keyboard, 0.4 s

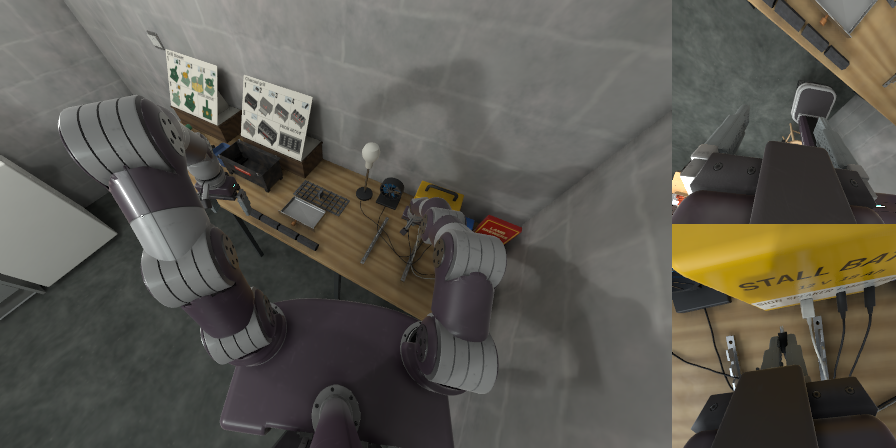R 345 852 562, 18 93 32, 88 -1 -47, 11. L -324 560 419, 0 100 0, 99 0 -11, 94. Base. Camera 933, 0 84 54, 100 0 0

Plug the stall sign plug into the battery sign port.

R> d3 f17 w16 x11
